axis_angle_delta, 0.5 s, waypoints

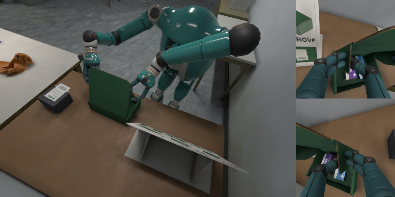R 621 -196 170, 52 56 -64, 49 -81 -32, 0, tips 0 -10 145, 12 4 146, -12 6 146. L 553 22 178, 74 -13 -67, 12 -94 31, 0, tips 0 9 145, 12 -6 145, -12 -7 145. Base. Camera 851 311 702, -52 -34 -78, -64 76 9

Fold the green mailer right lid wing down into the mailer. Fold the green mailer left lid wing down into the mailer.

right position: -3.6 -0.9 -4.6; rotation: 0.33 -0.93 0.13 16.7; thumb: 0.0 3.1 -2.1; index: 0.0 -2.3 -1.4; middle: 0.0 -2.4 -1.2
left position: -3.6 -1.6 -4.4; rotation: 0.31 -0.94 -0.13 17.3; gripper: 0.0; thumb: 0.0 -3.0 -2.0; index: 0.0 2.4 -1.3; middle: 0.0 2.2 -1.1
base: 0.0 0.0 0.0
